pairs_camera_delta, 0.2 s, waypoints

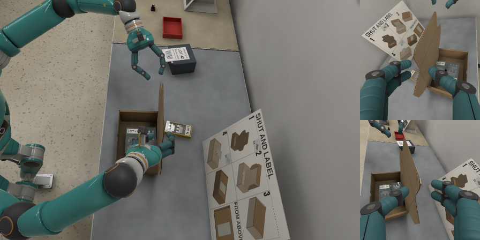R -60 53 831, 29 -33 90, 96 10 -27, 39, tips 0 -28 145, 12 28 146, -12 27 146. L -90 -160 977, 38 91 16, -92 39 -5, 30, tips 0 24 145, 12 -23 147, -12 -23 147. Base. Camera 1045, 13 -52 -85

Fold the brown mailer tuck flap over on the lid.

R: position x=+0 y=+0 z=+0 rotation rx=+0.0 ry=+0.3 rz=+0.8 grip=-18 thumb thumb_x=+0 thumb_y=+13 thumb_z=-3 index index_x=+0 index_y=-11 index_z=-2 middle middle_x=+0 middle_y=-11 middle_z=-2 | L: position x=+29 y=+2 z=-12 rotation rx=-0.4 ry=+3.5 rz=+3.1 grip=+1 thumb thumb_x=+0 thumb_y=+1 thumb_z=+0 index index_x=+0 index_y=+1 index_z=+0 middle middle_x=+0 middle_y=+1 middle_z=+0 | base forward=+0 left=+0 turn_left=+0.0
